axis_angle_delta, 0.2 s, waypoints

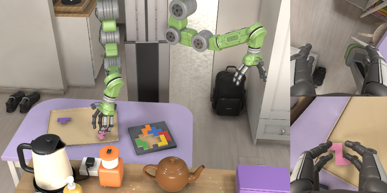R 542 -223 53, 25 -32 -91, -79 -61 0, 29, tips 18 -23 147, 18 23 146, -18 23 146, -18 -23 146. L 348 527 204, 8 -1 -100, 25 -97 2, 126, tips 18 74 147, 18 -74 147, -18 -74 147, -18 74 147. Base. Camera 1949 56 1219, -82 -3 -57, -2 100 -3

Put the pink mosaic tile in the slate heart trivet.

right position: 0.0 0.0 -0.6; gripper: 3.0; thumb: 0.0 0.0 0.0; index: 0.0 0.0 0.0; middle: 0.0 0.0 0.0; ring: 0.0 0.0 0.0
left position: 0.0 0.0 0.0; rotation: 0.61 -0.79 -0.01 0.1
base: 0.0 0.0 0.0
